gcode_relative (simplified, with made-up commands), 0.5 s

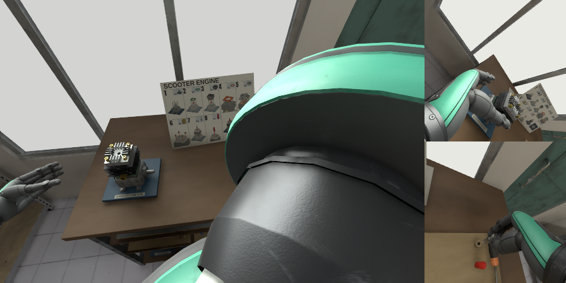R 24 -719 121, 1 -2 -100, 22 -97 2, 0, tips 14 39 124, 26 53 126, 6 47 123, -10 42 57, -22 42 51. L 563 -23 216, -23 -97 -12, -92 17 35, 96, tips 15 12 123, 21 -106 124, 4 -106 125, -13 -107 122, -28 -104 102. Base. Head -54 48. Camera 47 -64 644, 39 -55 -74, -81 -58 0

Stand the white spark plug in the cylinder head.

T1 G91 G1 X12.9 Y19.3 Z6.7 A-2.2 B-0.3 C3.5 S0.0
T1 M100 (ring) -0.8 1.6 -1.7
